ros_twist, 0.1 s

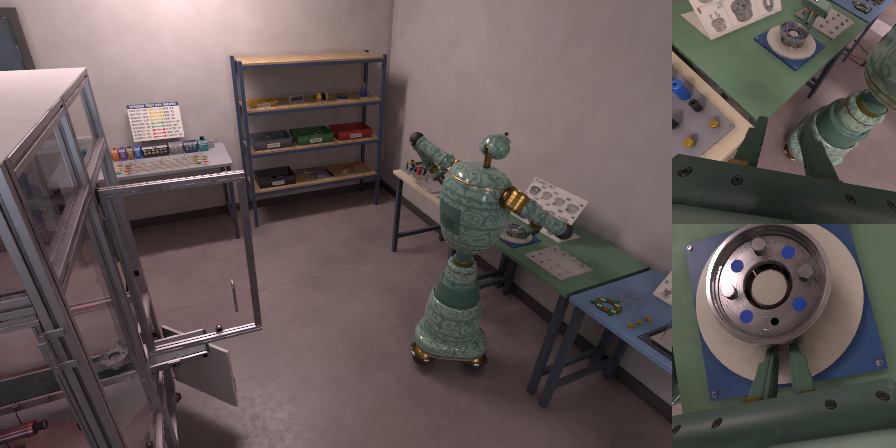R 429 -36 887, 1 44 -90, 100 -3 0, 15. L 184 463 1079, 38 -66 -65, -86 -51 0, 40. Base. Camera -1528 -1557 2198, 35 80 -49, 92 -40 0

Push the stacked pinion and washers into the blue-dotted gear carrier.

right_twist: {linear: {x: 0.000, y: 0.021, z: -0.012}, angular: {x: 0.00, y: 0.00, z: 0.00}}
right_gripper: {position: 0.015}
left_twist: {linear: {x: 0.000, y: 0.000, z: 0.000}, angular: {x: 0.00, y: 0.00, z: 0.00}}
left_gripper: {position: 0.040}
cmd_vel: {linear: {x: 0.000, y: 0.000}, angular: {z: 0.00}}
